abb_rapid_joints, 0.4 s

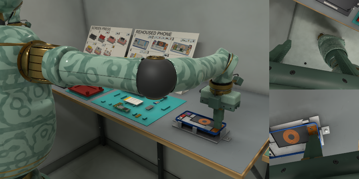R joints 81 88 -78 81 121 -98 32, 405 -619 42, 0 0 -100, -17 -99 0, 0. L joints 103 83 -66 127 164 -144 104, 353 374 212, 0 0 -100, 0 -100 0, 110. Torso joints 261. Base. Camera -289 -800 463, 74 55 -38, 57 -82 -7
T_ROB_R: MoveAbsJ [81.5,88.4,-78.4,81.0,120.6,-98.4,32.3], vmax, fine, tool0;
T_ROB_R: g_MoveTo 0.0;
T_ROB_L: MoveAbsJ [102.9,83.2,-65.5,126.8,163.7,-143.8,103.6], vmax, fine, tool0;
T_ROB_L: g_MoveTo 110.0;
Set_torso [260.6];
Set_base [0.0,0.0,0.0];

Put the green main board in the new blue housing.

T_ROB_R: MoveAbsJ [82.2,90.3,-75.8,93.9,122.0,-102.9,45.3], vmax, fine, tool0;
T_ROB_R: g_MoveTo 20.3;
T_ROB_L: MoveAbsJ [103.0,83.1,-65.5,126.8,163.8,-143.9,103.8], vmax, fine, tool0;
Set_base [0.0,-0.1,0.0];
